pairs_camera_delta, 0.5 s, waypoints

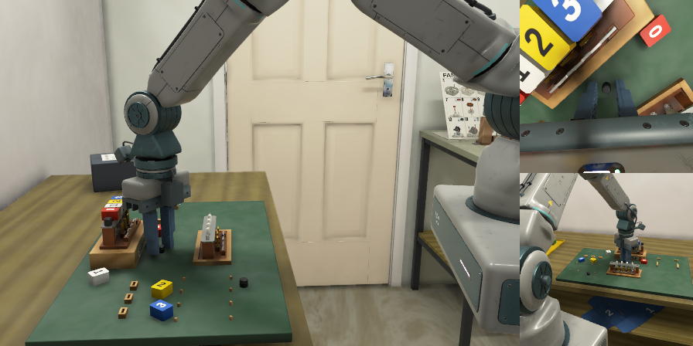R -168 120 845, 0 97 25, 56 -20 80, 23. Base. Camera 354, 0 -97 -25

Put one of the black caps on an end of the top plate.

position x=+0 y=-2 z=-1 grip=-23 | base forward=+0 left=+0 turn_left=+0.0
